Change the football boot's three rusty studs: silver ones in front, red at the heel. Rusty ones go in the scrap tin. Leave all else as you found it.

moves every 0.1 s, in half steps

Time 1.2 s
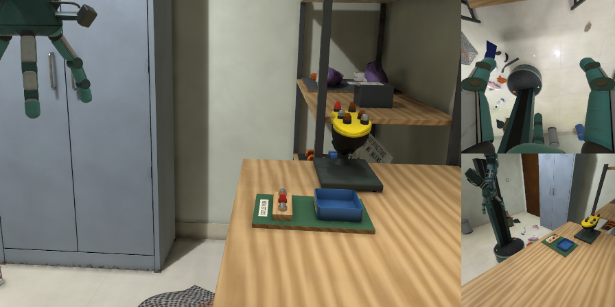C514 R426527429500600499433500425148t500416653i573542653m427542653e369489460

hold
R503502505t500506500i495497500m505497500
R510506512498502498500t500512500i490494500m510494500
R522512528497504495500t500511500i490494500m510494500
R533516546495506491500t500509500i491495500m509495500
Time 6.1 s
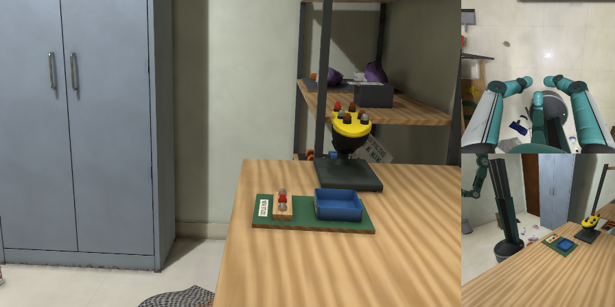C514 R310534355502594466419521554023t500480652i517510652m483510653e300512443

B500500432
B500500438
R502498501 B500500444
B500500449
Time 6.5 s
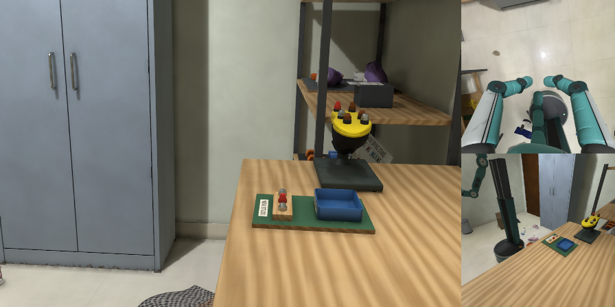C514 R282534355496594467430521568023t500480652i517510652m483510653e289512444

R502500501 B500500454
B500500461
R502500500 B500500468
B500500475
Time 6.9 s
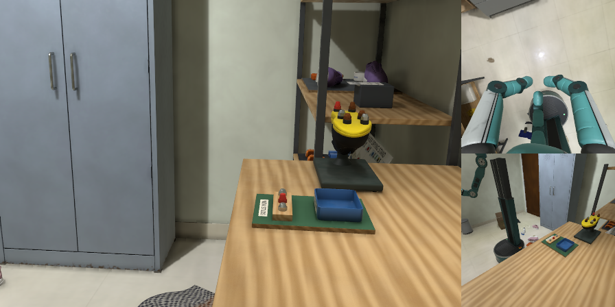C514 R265534358492594467438521576023t500480652i517510652m483510653e281512445

B500500482
R502500500 B500500489
R504500498
B502500502
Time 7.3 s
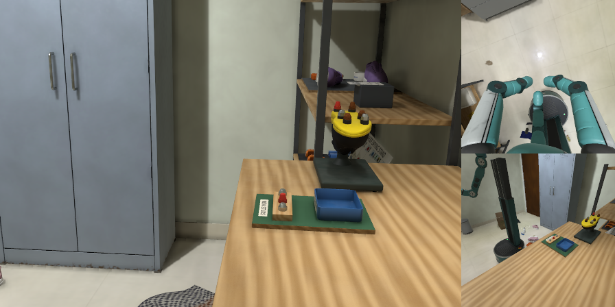C514 R260534360490594468441521578023t500480652i517510652m483510653e279512446

B504500507
B507500513
B510500518
B514500524
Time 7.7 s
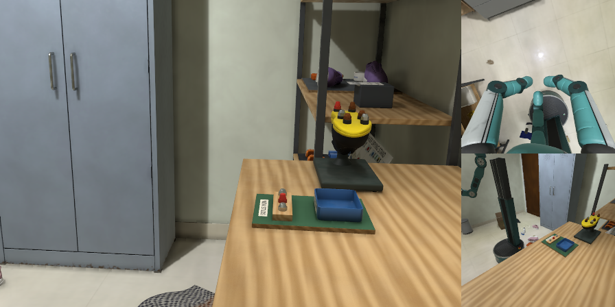C514 R264533356491594467439521576023t500480652i517510652m483510653e281512443

B517500528
B520501533
B522501538
B524501542
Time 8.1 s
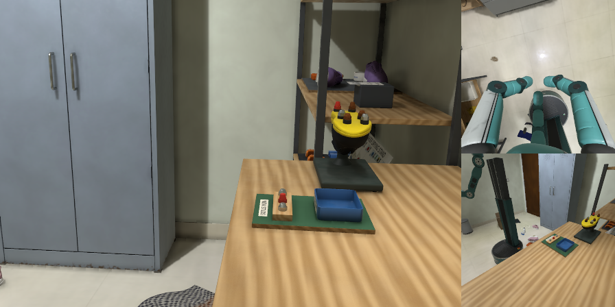C514 R278534346494594467432521570023t500480652i517510652m483510653e288512434

B527501545
R502500501 B531501550
B533502555
B535502559
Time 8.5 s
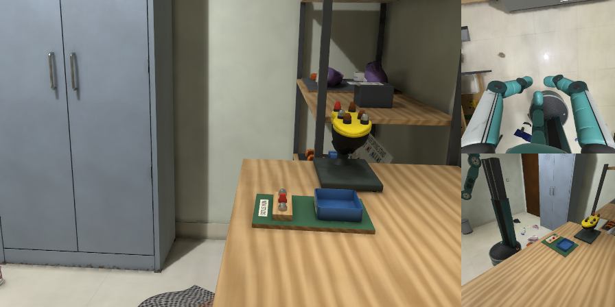C514 R302533333499594466423521560023t500480652i517510652m483510653e299512421

B537502563
B540502565
R504500502 B542503570
B543503573
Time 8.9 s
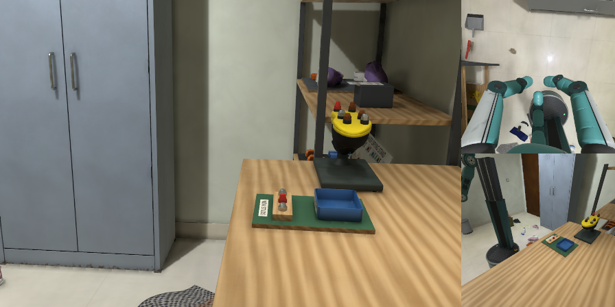C514 R336534320505594467413521545023t500480652i517510652m483510653e316512407

R503500499500498500500 B545503575
R503500500 B547504577
B549504581
B550504583
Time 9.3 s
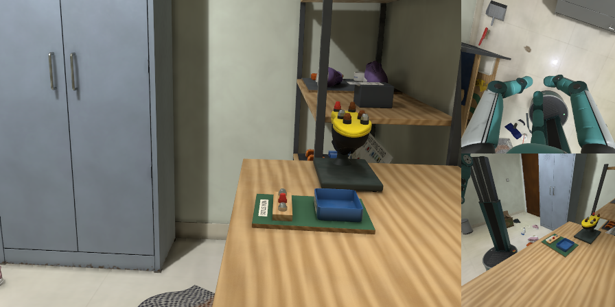C514 R379534315513594469405521523023t500480652i517510652m483510653e340512394

B551504584
B552505587
B553505589
B554505588
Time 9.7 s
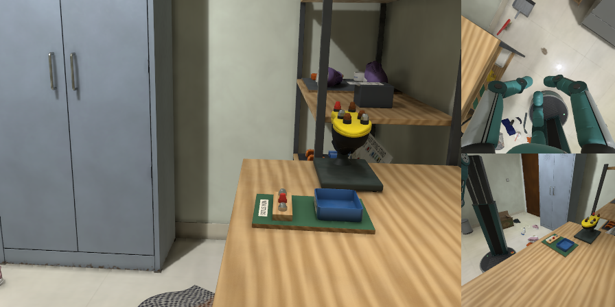C514 R426534319520594473402521499023t500480652i517510652m483510653e369512387

B555505589
B555505590
B555505591
B554505590
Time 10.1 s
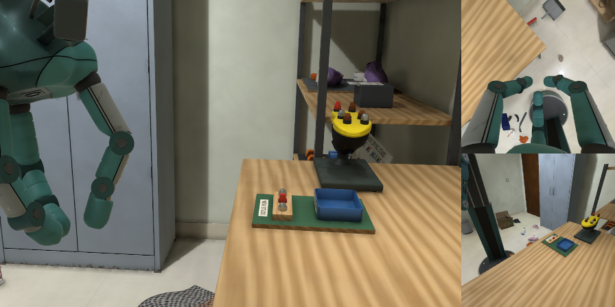C514 R473534336527594479406521474023t500480652i517510652m483510653e400512387

B554505591
B554506591
B554506589
B554505587
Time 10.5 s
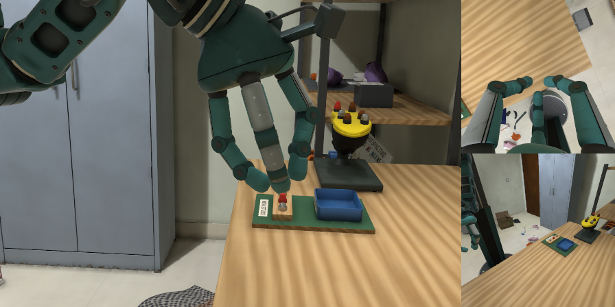C514 R514534366531594487416521450023t500480652i517510652m483510653e431512395

B553505584
B552505585
B550505584
B549505580
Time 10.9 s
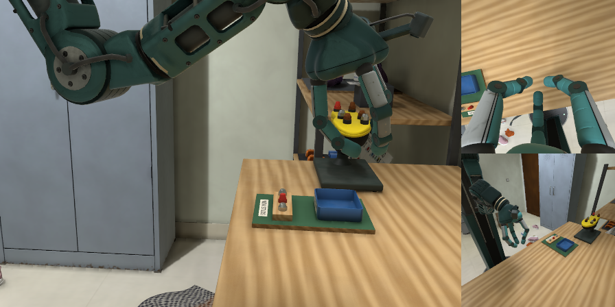C514 R545534403533594495431521430023t500480652i517510652m483510653e457512410

B547505577
B546504573
B544504569
B543504566
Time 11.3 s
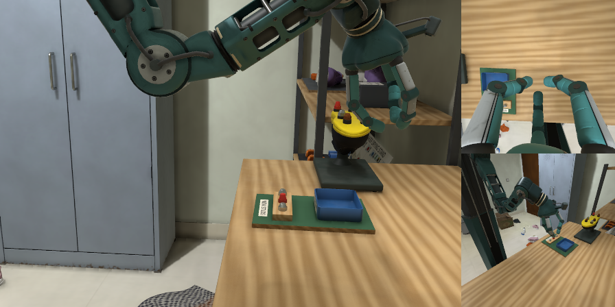C514 R564534442534594503449521417023t500480652i517510652m483510653e476512429

B541503564
B539503558
R498500499 B536503555
B534502552
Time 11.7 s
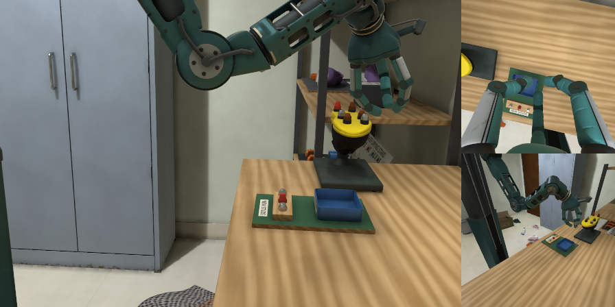C514 R573534479532594509466521408023t500480652i517510652m483510653e489512449

B531502545
B529502541
R499498499 B526501538
B524501533
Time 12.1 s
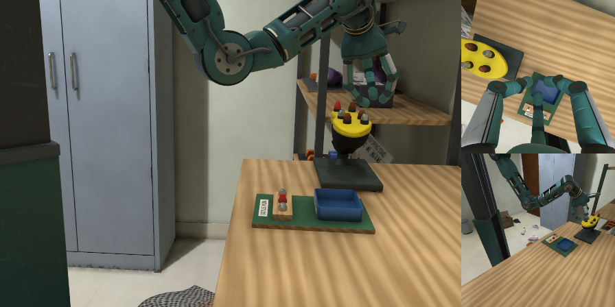C514 R575534506531594514479521404023t500480652i517510652m483510653e496512465

B521501529
B518501527
R500498497 B515501522
B512501519
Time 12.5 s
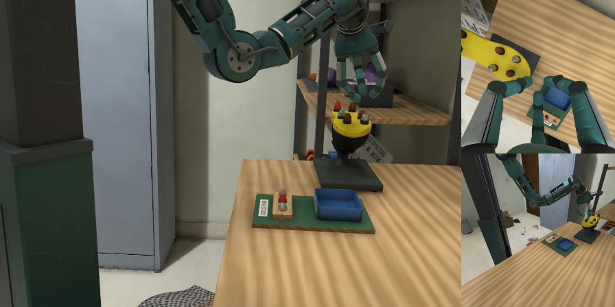C514 R575534523530594516488521403023t500480652i517510652m483510653e500512475

B510500514
B507500510
B504500506
hold
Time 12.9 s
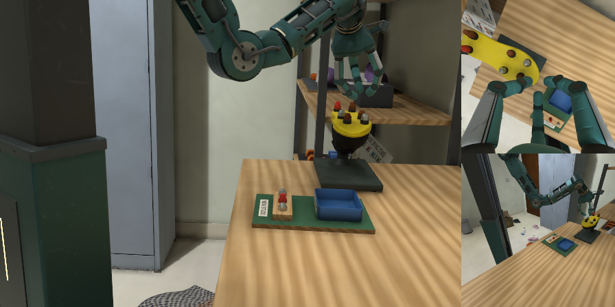C514 R575534528529594517491521403023t500480652i517510652m483510653e501512479

hold
hold
R499500498
R500500500500502500500
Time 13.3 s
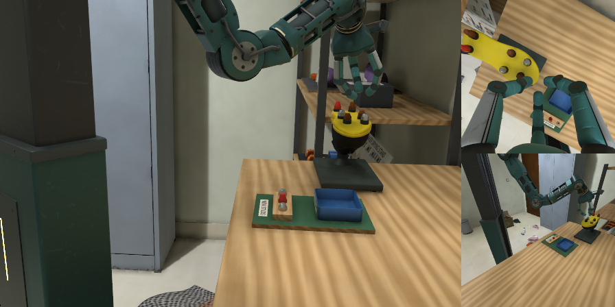C514 R574534528529594517491521403023t500480652i517510652m483510653e501512479

hold
hold
hold
hold
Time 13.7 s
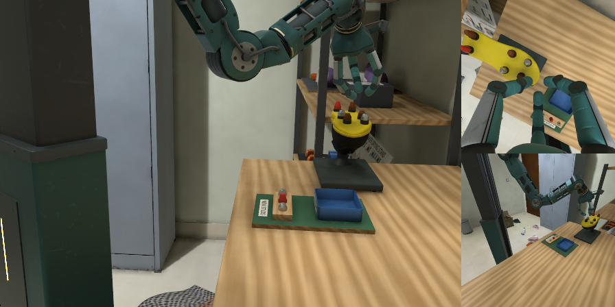C514 R574534529529594517490521403023t500480652i517510652m483510653e501512479

E494503
E473512
E440527
E405543
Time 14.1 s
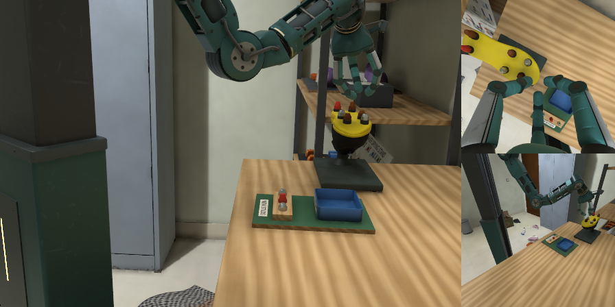C514 R574534529529594517490521403023t500480652i517510652m483510653e501512479

E377555
E363562
E364561
E381554
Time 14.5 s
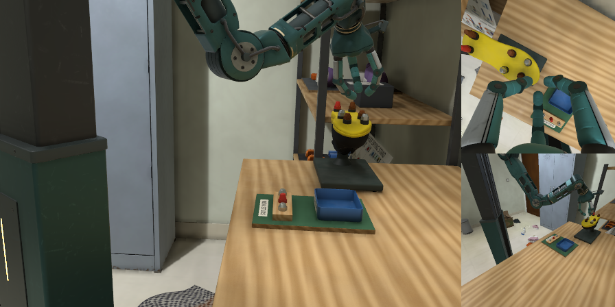C514 R574534529529594517490521403023t500480652i517510652m483510653e501512479

E412539
hold
hold
hold
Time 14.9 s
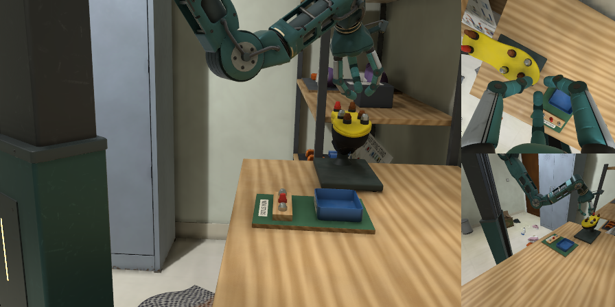C514 R574534529529594517490521403023t500480652i517510652m483510653e501512479

hold
hold
hold
hold
R498510516496498506500
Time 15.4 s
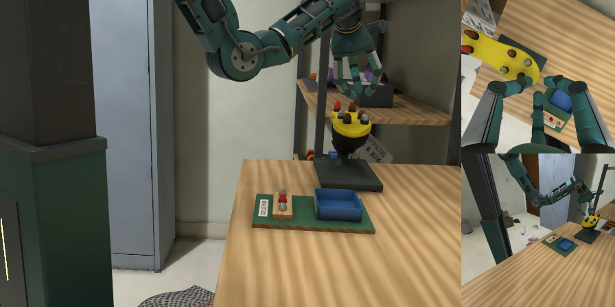C514 R574534529529594517490521403023t500480652i517510652m483510653e501512479

R496524532492496514500
R493534548488494520500
R491540554486494524500
R493532548488494520500
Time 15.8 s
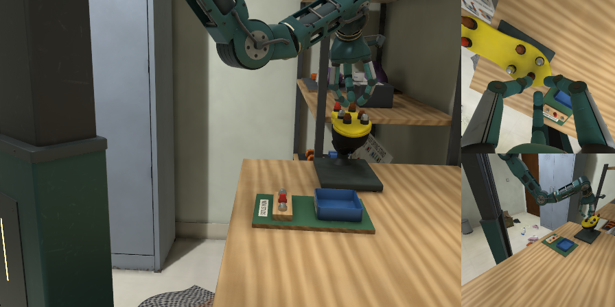C514 R572541538514599509492510401023t500480652i517510652m483510653e506507485

R496522532492496514500
R498510514
R498504504500500502500
hold
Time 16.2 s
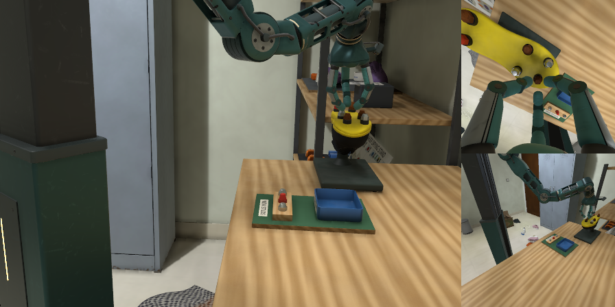C514 R572543541510599507492508401023t500480652i517510652m483510653e509504489

hold
hold
hold
R498516500
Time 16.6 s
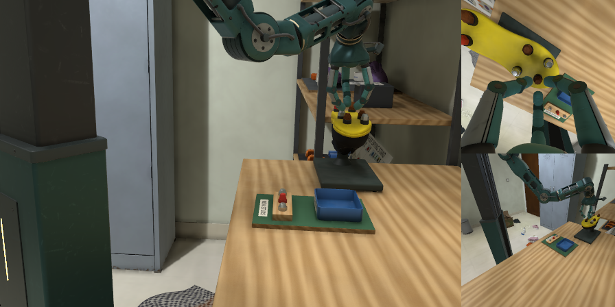C514 R572543541510599507492508401023t500480652i517510652m483510653e509504489

R498530500
R498534500
R500526500
R500516500
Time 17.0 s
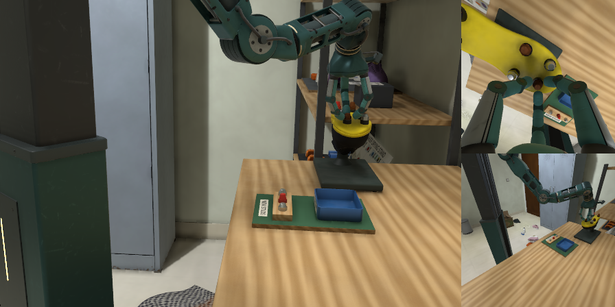C514 R572549541510599507492508401023t500480652i517510652m483510653e508505488

hold
hold
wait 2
R500500500500498500500t500505500i496498500m504497500
hold
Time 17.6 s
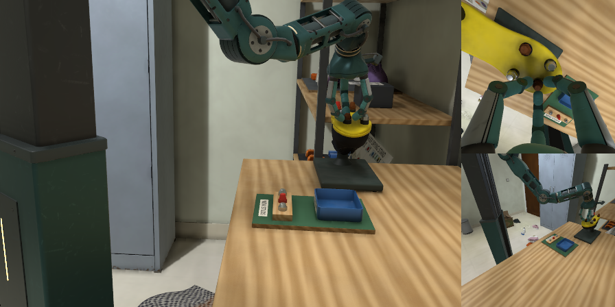C514 R572550541510599507493508401020t500482653i516509652m484509653e508505488

R502500500500496500500t500505500i496498500m505497500
R500502500t500501500i496498500m505497500
R500502500500496500500i496498500m501500500
R500502500498492500500i496498500
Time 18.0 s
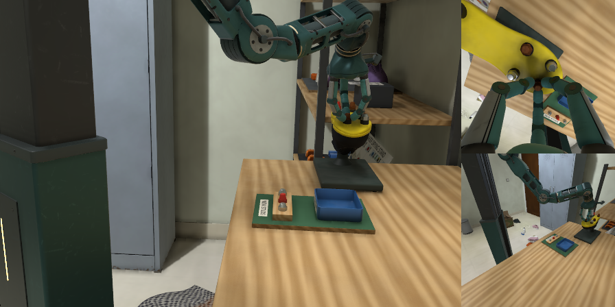C514 R572550541510599508496508400014t500484653i513507653m487508653e508505488

R500502500496474498500t500510495i490494494m511493493
R500502500494452496500t500517491i482490488m520488487
R500502500492426496500t500518490i481489486m522487486
R500502500492408494500t500519490i480488486
